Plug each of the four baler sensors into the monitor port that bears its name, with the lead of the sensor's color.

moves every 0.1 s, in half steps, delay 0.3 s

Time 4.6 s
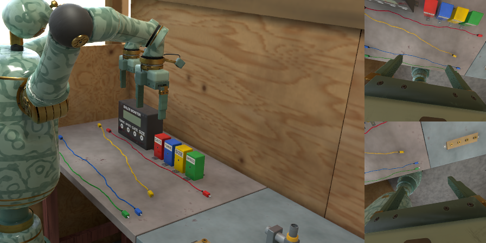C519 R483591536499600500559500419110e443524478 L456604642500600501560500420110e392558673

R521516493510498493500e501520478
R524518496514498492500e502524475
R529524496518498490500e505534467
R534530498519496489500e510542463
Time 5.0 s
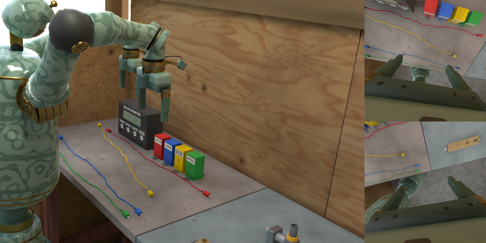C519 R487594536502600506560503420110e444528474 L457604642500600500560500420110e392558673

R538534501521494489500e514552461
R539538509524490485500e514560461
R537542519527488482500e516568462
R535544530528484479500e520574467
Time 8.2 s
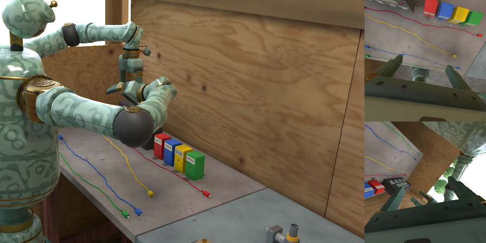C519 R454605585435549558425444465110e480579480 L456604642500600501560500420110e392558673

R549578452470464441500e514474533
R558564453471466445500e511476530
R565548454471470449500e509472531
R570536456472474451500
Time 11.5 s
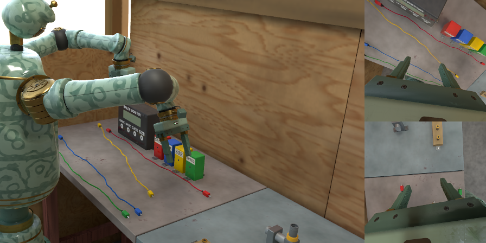C519 R509639563530591470431499427074e489564512 L445620668508599511583499444073e372567689

R536534541 L459550590510466489500
R537534539501500497488 L459550590511464491489
R537534539 L459552590511464491500
R535536539 L459554590510466489500
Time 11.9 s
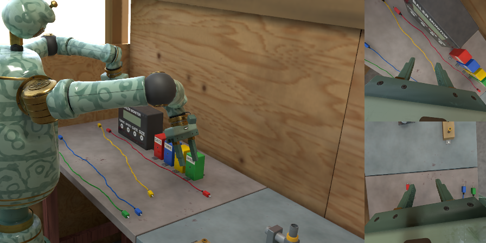C519 R517646572530591470431499427052e491570522 L437631688512597521594495468052e359575695

R534538538 L461556589510466489500
R533542536 L461558589510464489500
R532544532 L463558586512464488500
R528548529 L465562583512464488500
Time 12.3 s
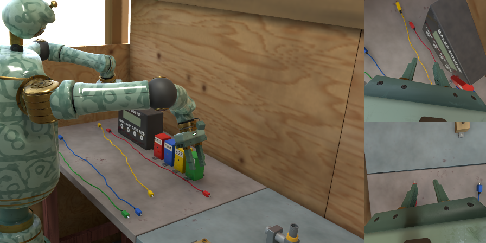C519 R526655581531590470431500427040e491576533 L427645710513594533599488496041e349582697

R523548523 L466568583510464489500
R518546516 L471572574510468489500
R513538510 L483566551508476492500
R507526506 L493554529505486496500
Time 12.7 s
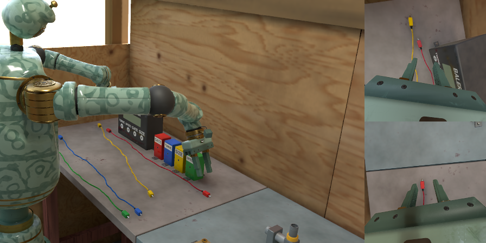C519 R532664587531590470431500427040e489585543 L421657727510590542596480519041e346589697

L499528512503494497500
R500502500500500500500 L501508502
R499498498
hold
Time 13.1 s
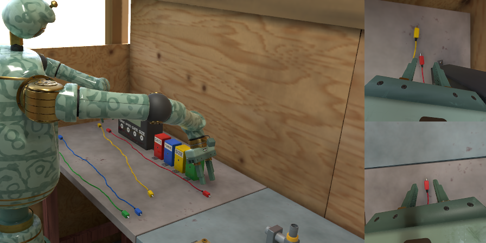C519 R534671589531590471431500427040e487590547 L417670737508588547591475532041e348595696

hold
hold
hold
L499498498
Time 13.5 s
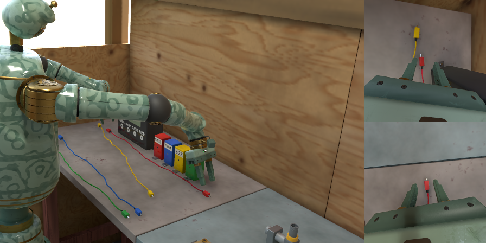C519 R534671589531590471431500427040e487590547 L418670737508588548591474532041e348595696

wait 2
R500514500500498500495 L501512502499504503496
R500530500500498500491 L502528504498510505493e516506497
R497544499500498500500 L502542505499512507500
R498546501 L502544505499512507500
R499540498 L501538502498508505500
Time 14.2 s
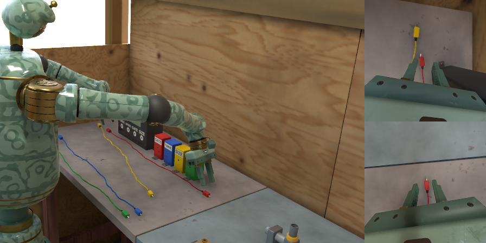C519 R534676589531591471432500427031e486593548 L418674738508588547593477528034e349596695

R499526498 L500526500
R497512499 L500512500
hold
hold
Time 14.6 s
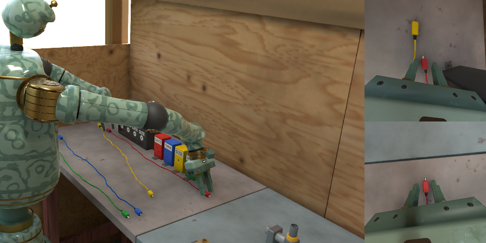C519 R534683589531591471432500426031e484599550 L418681738507589546595480524034e353599694

R503500501500498500469 L499508498499502498466
hold
R500498500 L500506500
hold
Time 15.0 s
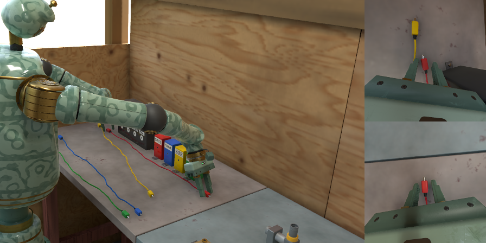C519 R534683589531591471433500426030e484599550 L418681738507589546595480524023e353599694

hold
hold
hold
hold
R499500503
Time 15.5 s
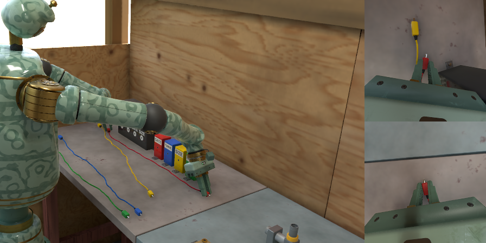C519 R534683589531591472433500426014e484599550 L418681738508589546595479523015e353599694

hold
R501500502
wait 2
R492478508500496500500 L493492490500502500500
R483456516502488499500 L489480479501508502500
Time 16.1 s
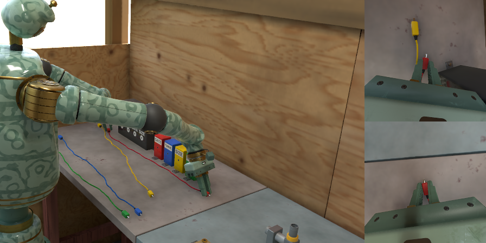C519 R534683589531591472433500426014e484599550 L418681738508589545595479523015e353599694

R464448533502478499500 L490472467501518502500
R448454547503468501500 L497466458501526502500
R438462558501462502500 L506470454502532504500
R435474561500462500500 L512478453502532505500
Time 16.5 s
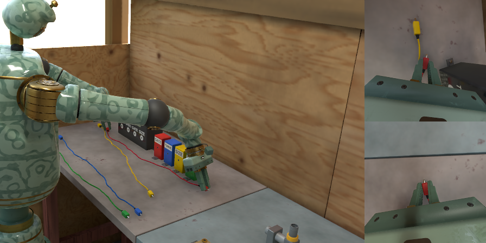C519 R529675595535591477443501418014e486592547 L417677733511588545597480514014e348597695

R434482564502462499500 L518484453500532504500
R436486563503464501500 L520486452500530504500
R435488566503462501500e491498524 L525488452502532504500e505488502
R435492566503462501500 L527490453502532504500
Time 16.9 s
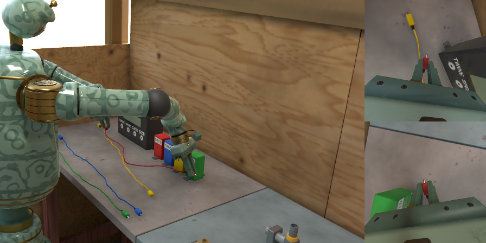C519 R517670606540591487465502406014e486586550 L419673724518588543598483493014e343595696

R435496566503462501500 L530492454500532504500
R435496566502462499500 L530494454500532504500
R435498566502462499500 L531496456501532502500
R438500567503462501500 L533498457501532502500
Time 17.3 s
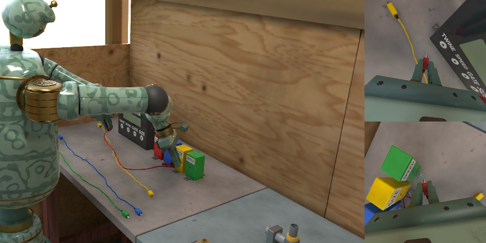C519 R503668621541591500493503400014e484585556 L425671714525589539594487470014e345593696

R438502569503462501500 L534500459502530504500
R438504569502462499500 L537500460502530504500
R438506569502462499500 L538502462502532504500
R441506570504462500500 L539504463502532504500
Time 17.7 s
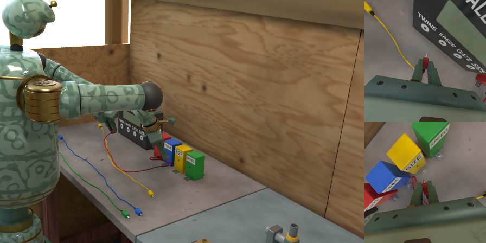C519 R488669638539591514525504403014e479586565 L433670704532589532583490446014e349593696

R446508572504462500500 L541504469500532504500
R451512572503464501500 L543506473500530504500
R468514562502472499500 L540508487501522502500
R486512548502482499500 L533510496500514500500e532502493
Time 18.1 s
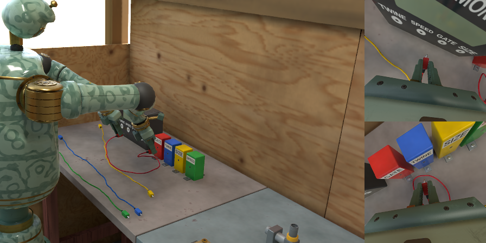C519 R476671654533591526551506414014e472589573 L442671696535590525568493427014e355595695

R497506528502490499500 L520506500
hold
L499498498502500499500
hold
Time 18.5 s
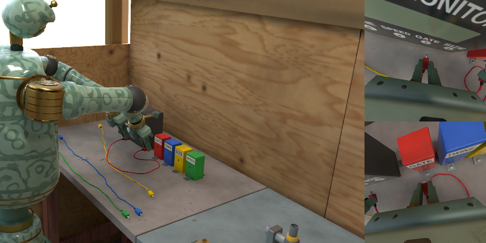C519 R473673663530590530561506421014e465594579 L447673695537591521562493422014e361595693

hold
hold
L500498500
R499500498
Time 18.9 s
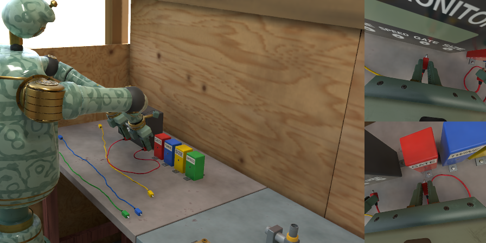C519 R473673662530590531561506421014e465594579 L447673695537590522562494421014e361595693

hold
hold
R499498498
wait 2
R512500501 L500494511499502503500
R523500503 L503488521
R527500506499500498500 L506486524
R525498507 L508488523
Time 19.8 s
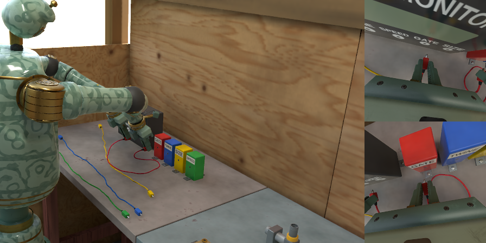C519 R473673662530590531561506421014e465594579 L447673695537590522561494421014e362595693

R517498508 L510494518
R512500508 L512498512
R512500508 L512500508
R512498508 L512498508
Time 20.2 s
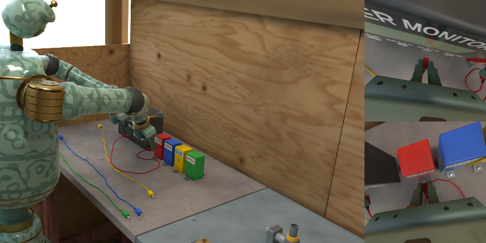C519 R479673664531590530561505421014e463595580 L449671701536591521561494421014e363594693

R513500510 L516498512
R518500512 L517500514
R521500513 L518500516
R524500516 L521502517
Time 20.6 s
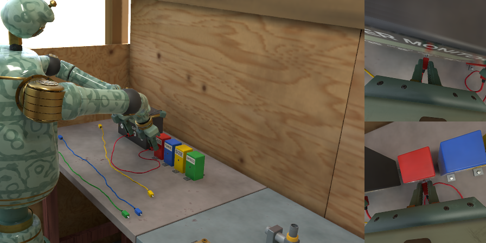C519 R480673665530590530561505421014e461597581 L451670702536591521561494421014e365594692

hold
hold
hold
R516500511 L511500510
